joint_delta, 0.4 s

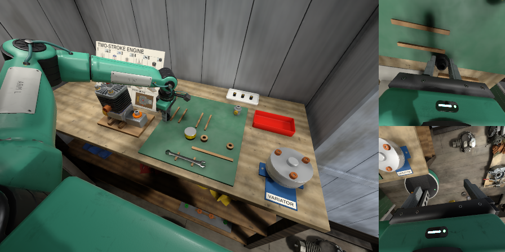R joints 150 83 -128 124 -72 104 -139, 398 -423 253, 0 0 -100, 0 -100 0, 110. L joints 104 50 -121 98 -89 74 -43, 601 341 32, 0 12 -99, -100 -2 0, 33. Torso joints 576. Base. Head 22 46. Camera 129 29 548, 64 26 -73, 37 -93 0

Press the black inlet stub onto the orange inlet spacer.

L559563514545516561474467 B500500500 E500500
